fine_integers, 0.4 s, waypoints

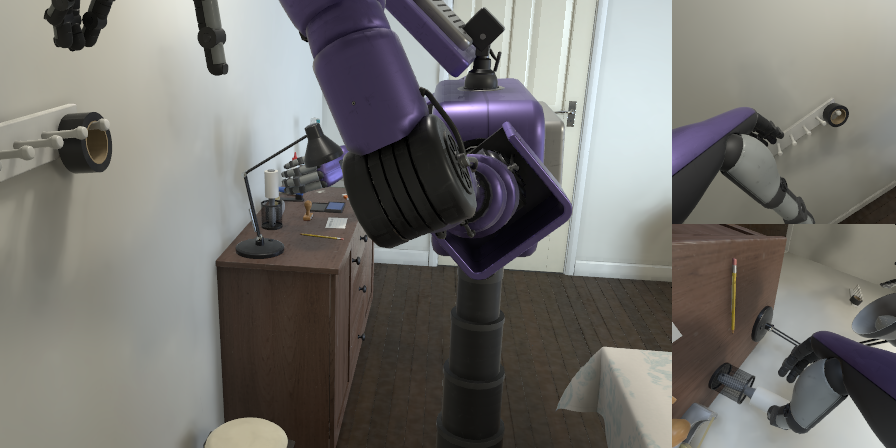R 653 -866 183, 94 -15 -30, 15 99 -4, 70, tips 23 34 218, 37 130 219, 7 130 220, -22 129 212, -48 132 191. L 539 603 774, 16 -7 -98, -99 4 -17, 168, tips 26 19 216, 37 -182 218, 7 -183 219, -22 -184 213, -49 -181 180. Camera 130 1539 841, 14 -94 -32, -99 -15 1
65298,-86585,18308,1154,18780,-1366,6985,2312,3398,21751,3691,13010,21925,729,12996,21952,-2179,12864,21242,-4795,13181,19148,53922,60335,77426,-21132,22139,-2522,16800,2641,1863,21616,3681,-18238,21830,700,-18299,21924,-2187,-18399,21274,-4902,-18081,17998

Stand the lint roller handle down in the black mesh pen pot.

65104,-86526,18400,1127,18792,-1301,6931,2319,3408,21753,3687,13017,21923,732,13016,21958,-2175,12871,21238,-4794,13167,19147,53942,60345,77402,-21127,22127,-2542,16800,2642,1863,21617,3681,-18237,21830,700,-18299,21924,-2187,-18399,21274,-4902,-18081,17998
